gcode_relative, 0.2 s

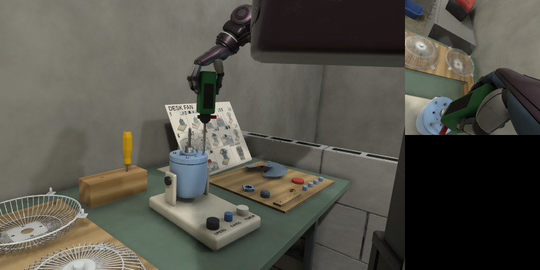R 245 -445 338, 2 -3 -100, 89 45 0, 36, tips 12 13 104, 18 62 105, 4 62 105, -11 62 102, -24 58 92. Base. Camera 112 260 363, 19 -96 -20, -98 -20 4

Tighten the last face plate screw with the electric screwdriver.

G91 G1 X0.7 Y0.1 Z5.0 A-0.1 B-0.3 C0.1 S20.8
